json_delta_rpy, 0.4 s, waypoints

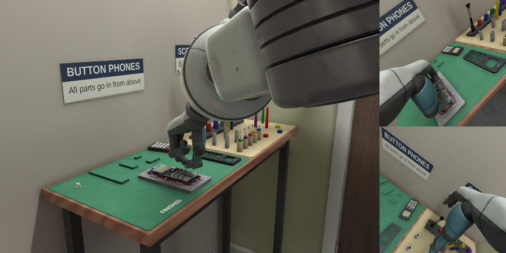R 711 -82 1059, 0 0 -100, 100 0 0, 119, tips 21 -14 152, 30 130 154, 6 130 155. L 635 240 840, 0 0 -100, -94 33 0, 0, tips 24 -46 133, 27 -70 136, 9 -55 79. Camera 254 901 1146, 47 -84 -25, -87 -49 -1

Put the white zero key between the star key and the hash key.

{"right": {"position": {"x": 0.0, "y": -0.1, "z": -0.4}}, "left": {"position": {"x": -12.9, "y": 13.6, "z": -5.0}, "rotation": {"roll": 0.1, "pitch": -0.4, "yaw": 19.7}, "grip": 0.01, "thumb": {"thumb_x": 0.8, "thumb_y": -4.5, "thumb_z": -2.0}, "index": {"index_x": 0.7, "index_y": 4.6, "index_z": -2.1}, "middle": {"middle_x": 0.0, "middle_y": 0.0, "middle_z": -0.1}}}
